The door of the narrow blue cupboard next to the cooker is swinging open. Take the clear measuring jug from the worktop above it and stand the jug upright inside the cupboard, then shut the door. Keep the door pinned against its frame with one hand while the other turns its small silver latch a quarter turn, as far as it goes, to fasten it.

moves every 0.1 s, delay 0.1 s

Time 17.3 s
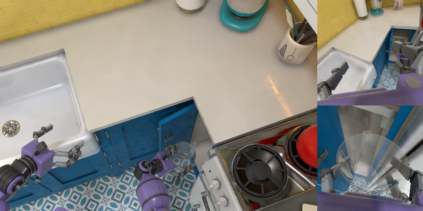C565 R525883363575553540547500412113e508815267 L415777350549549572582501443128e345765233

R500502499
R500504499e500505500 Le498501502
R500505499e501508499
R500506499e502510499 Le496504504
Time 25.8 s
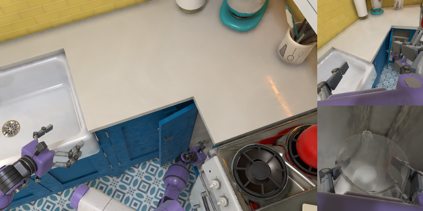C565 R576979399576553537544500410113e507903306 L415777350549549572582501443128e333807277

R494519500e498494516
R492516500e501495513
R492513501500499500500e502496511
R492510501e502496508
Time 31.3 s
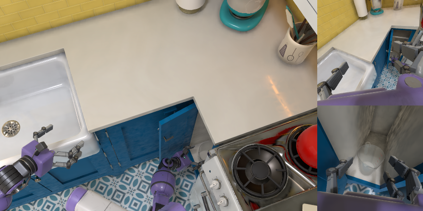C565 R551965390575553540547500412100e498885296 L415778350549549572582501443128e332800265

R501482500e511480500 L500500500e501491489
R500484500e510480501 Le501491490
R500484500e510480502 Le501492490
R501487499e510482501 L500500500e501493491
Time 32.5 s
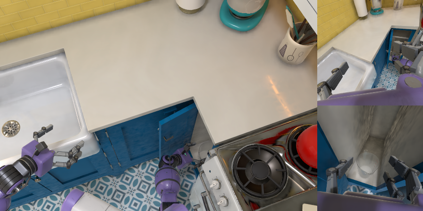C565 R552951389575553540547500412100e508869296 L415777350549549571582501443128e333793257

R499499499499500500460 L501501500500500500460
R494495494499500500460 L505508501500500500460
R487491488500500500460 L510517503500501500460
R479485481501500500460 L517527504
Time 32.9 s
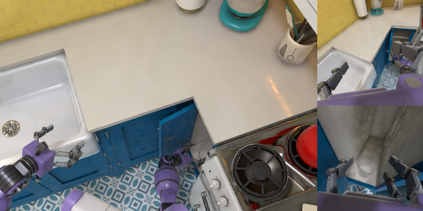C565 R550950387575553539547499412093e506871291 L416780350550550571582501443128e334795258

R472480475500500500460 L522536506500501499500
R468476471500500500460 L526542507501501499500
R467473470501500500460 L527545507
R470468471501500500460 L528545507500502500460
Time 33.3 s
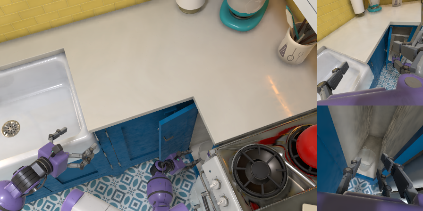C565 R539942378574554540548500412050e500872277 L425794353551549571581500441123e336803262

R475462473501501499468e483496463 L528546507500502500460
R481456477501502499500e498498469 L528546507501501500460
R486453481502502500500e513501475 L528546507501501499460
R491451485502502501500e517502481 L528545508500502499460
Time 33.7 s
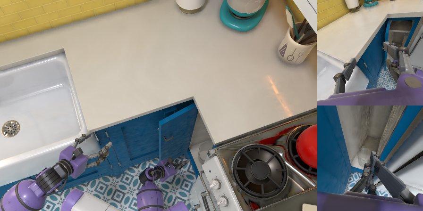C565 R527923365574554540547502412000e496872258 L439816357553548570580501439082e346823267

R495449488502502501500e517502488 L527546508500502500460
R496448489502502501500e508500491 L527546508500501500460
R496447490502502501500e506500495 L527547507500501500463
R496447490502503501500e507501501 L527546507
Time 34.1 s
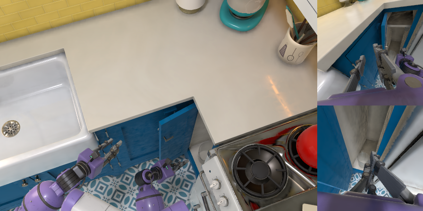C565 R524901359573555540545506411000e501872253 L451836361555547569578500437014e357838268

R497447491503503501500e501501504 L527546508500501500500
R498447493503503502500 L528547508500501500500
R498447493503504502500 L527547508500501499500
R498450495504504502500 L527546507500501499500
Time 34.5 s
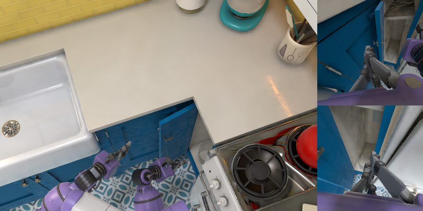C565 R523880355573556540542510410000e500872254 L462854364556547568577500436000e366847268

R498455496504504502500 L527546507501501500500e526518499
R499466497503503501500 L527547508501501500500e526515501
R499478498502502500500 L526547508500502500500e527515501
R500489499 L525547509e529515501
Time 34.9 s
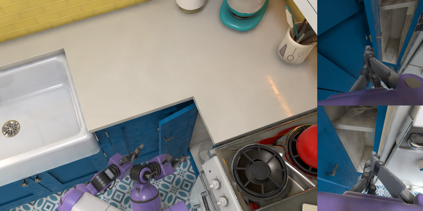C565 R522861353572557539537516409000e494871259 L474874367558546567576500435000e378856268

L522548511e534517498
R501499501 L517549515e537516497
L510549518500499500500e533512501
R500500500 L503546521500497500500e527506506
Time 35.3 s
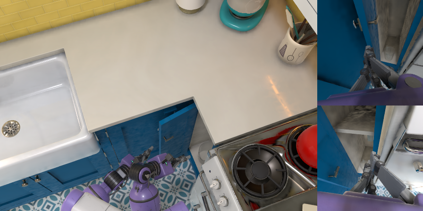C565 R522858353573556539536517408000e493871261 L485898373559546566575500433000e396863268

L497541521500497500500e522502509
L495530517500497500500e515499510
L495520512e508498509
L496510507
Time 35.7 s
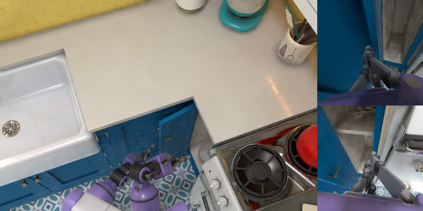C565 R522858353573556539536517408000e493871261 L485912381557545568577500436000e401863272

hold
hold
hold
hold
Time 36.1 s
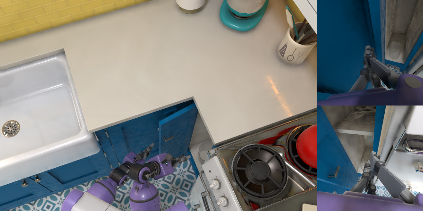C565 R522859353573556539536517408000e493871261 L484915382557545569577500436000e402863274

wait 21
L507500506
L514500512
L522499514500501500500
L525500509500503500500
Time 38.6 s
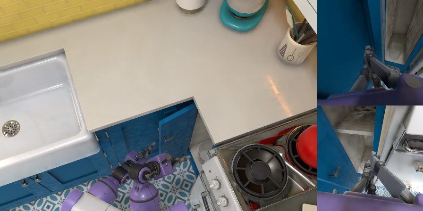C565 R522858353573556539536517408000e493871261 L488915386557545569577500436000e407862279

L526500494500505500500
L525500478500506500500
L528499470500507500500
L530500470500508501500
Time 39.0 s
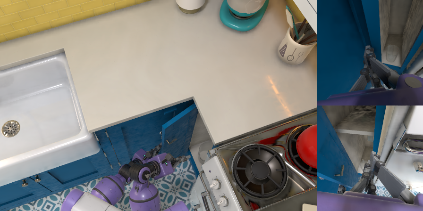C565 R522859353573556539536517408000e493871261 L498915383561545565573500431000e410861280

L533501473500509500500e503499503
L535500477500509500500e506496509
L534500483500507500500e511496510
L533500487500506500500e515495510
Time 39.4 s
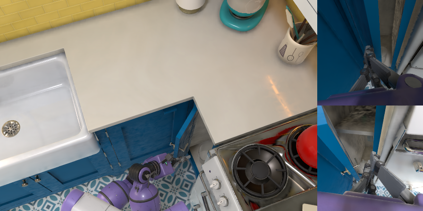C565 R522858353573556539536517408000e493871261 L514915370569545556563500422000e414862280

L531500491499506500500
L528500494499505500500
L525500497500504500500
R500499501 L523499499500504500500
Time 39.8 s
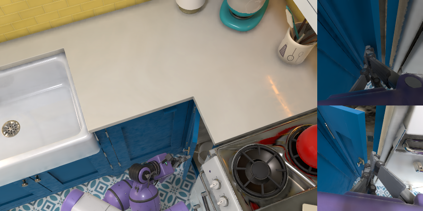C565 R522859353573556539536517408000e493871261 L527915367574545550557500418000e422859286

R502496507502500502500 L521499500500504500500
R504493515504500504500 L520500501500503500500
R507488524506500505500 L517500502500503500500
R509484531508501507500 L515500502
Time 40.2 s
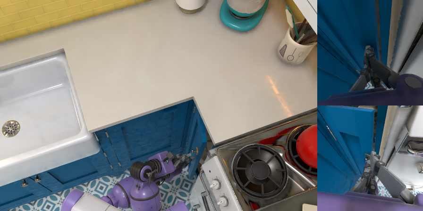C565 R523856358571557541535522409000e493871268 L537915367576545547552500415000e428853293

R510481536510501508500 L513501503499502501500
R511480538511501508500 L513500502
R513483537510500508500 L512499504500502500500
R515487533509500507500 L510499503500502499500
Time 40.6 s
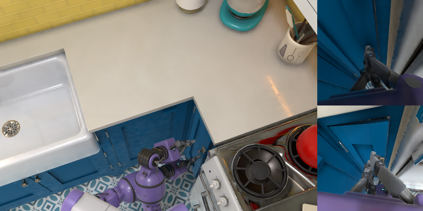C565 R528848374564559549530539413000e493870285 L542915368577546544550500413000e434847300

R516492528507500505500 L498494501499501498500
R516495524505500503500 L488488495498501495500
R513497518503500502500 L479480493497501491500
R510499513503500502500 L476473491495500488540
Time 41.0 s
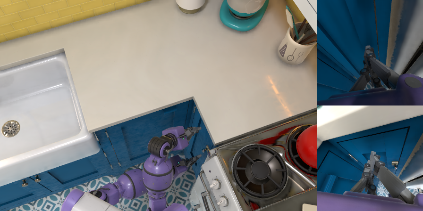C565 R535845386560559553526548417000e496868294 L541911368581542542548496412000e426844303

R506500506 L478470492493500486540
L484469493491501484540
R500500500 L490470496490500484540e482474521
L494472497489500486540e488480514
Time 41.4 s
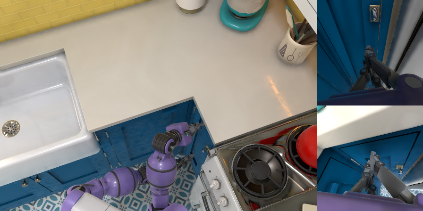C565 R537845388559559555526550418000e497868295 L532898365588528539546476414004e412837309

L498472498489501486530e493482512
L499473500490501486500e497483511
L500474500489500486500e498487509
L500473501489500486500
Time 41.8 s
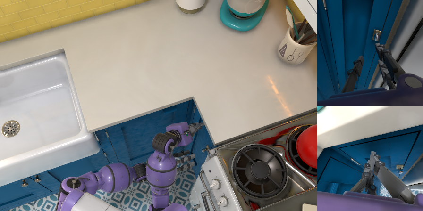C565 R537845388559559555526550418000e497868295 L531888364592517536539456419042e410832312

L500476500490500487500
L500479501491500489500
L500484501494500492500
L500489501496500494500
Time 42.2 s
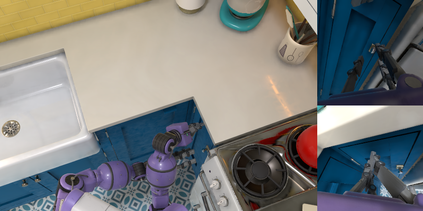C565 R537845388559559555526550418000e497868295 L531877365594504534529437428042e409828315

L500494500
hold
hold
hold
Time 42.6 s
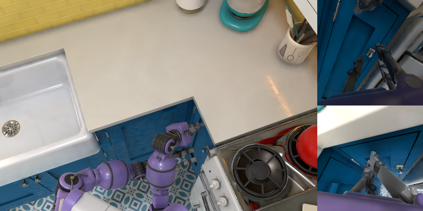C565 R537845388559559555526550418000e497868295 L531874365594500534526433430042e408827315

hold
R501500501
R503500501
R504500501
R505500501
R504500502
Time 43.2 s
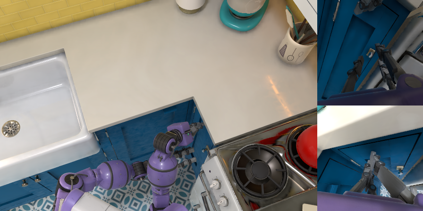C565 R538845389559559555526550418000e498868295 L531874365594500534526433430042e409827315

R505500502
hold
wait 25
L502501500500500500494
L508501503
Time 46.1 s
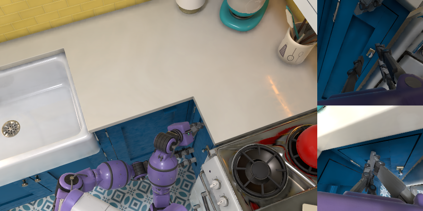C565 R538845389559559554525550417000e498868296 L531874365594500534526433430042e409827315

L515501505
L520501508
L523501508
L521501508
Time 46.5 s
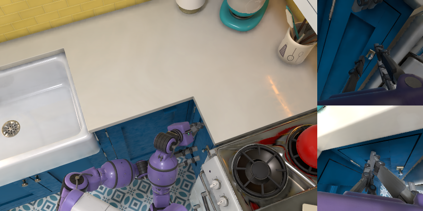C565 R538845389559559554525550417000e498868296 L536874367594500534525433430036e415828316

L518501506
L515501506
L513500505
L508500503
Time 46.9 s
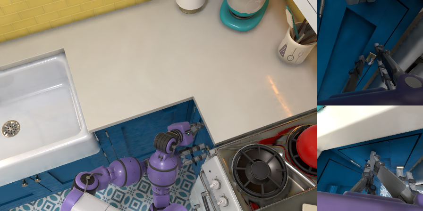C565 R538845389559559554525550417000e498868296 L545874370594500534525433430036e426827316

hold
hold
L500501500500500500473
hold
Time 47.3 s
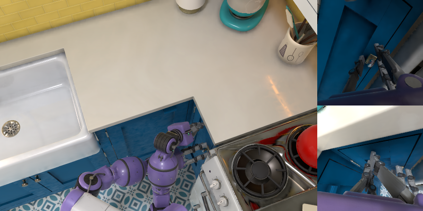C565 R538845389559559554525550417000e498868296 L546874371594500534525433430036e427827316

hold
hold
hold
hold
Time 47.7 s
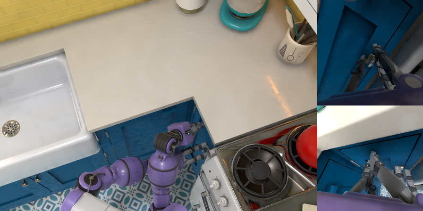C565 R538845389559559554525550417000e498868296 L546874370594500534525433430019e427827316

hold
hold
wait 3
L501500500507500503500
L501499499515500505500
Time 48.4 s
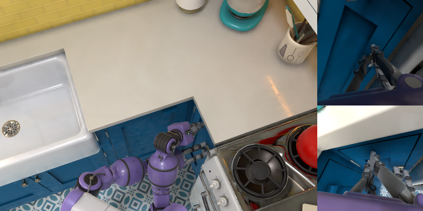C565 R538845389559559554525550417000e498868296 L546874370594500534527437427017e427828316

L501499499517500506500
L501499499517500506500
L501499499517500506500
L501499498518500506500
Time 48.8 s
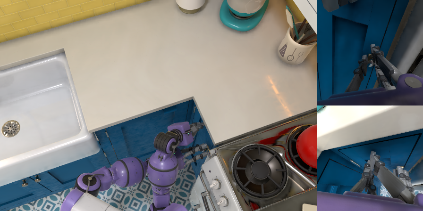C565 R538845389559559554525550417000e498868296 L546874370594500534531457415017e426829315

L501500498518500506500
L501500499517500506500
L501500499517500506500
L501500498517500506500
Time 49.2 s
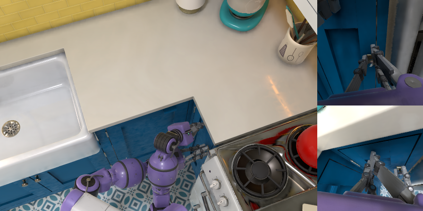C565 R538845389559559554525550417000e498868296 L547874369594500534534485407017e425830314

L501500498518500506500
L501500498518500506500
L501500499517500506500
L501501499517500506500
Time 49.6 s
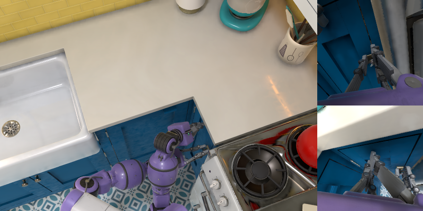C565 R538845389559559554525550417000e498868296 L547874368594500534534514407017e424832313

L501501499517500506500
L501501499518499506500
L501501499518499506500
L501501499517500506500
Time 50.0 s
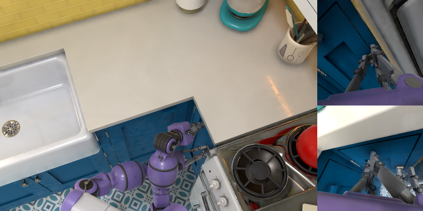C565 R538845389559559554525550417000e498868296 L547874367594500535532541414017e424835311

L501501499517500506500
L501501499517500506500
L501502499517500507500
L501502499518500507500
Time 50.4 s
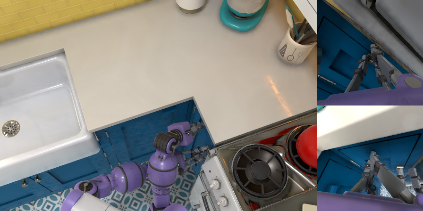C565 R538845389559559554525550417000e498868296 L548875366594500535526567431017e423838309

L501502499518500506500
L501502500516500506500
L501501500510500504500
hold
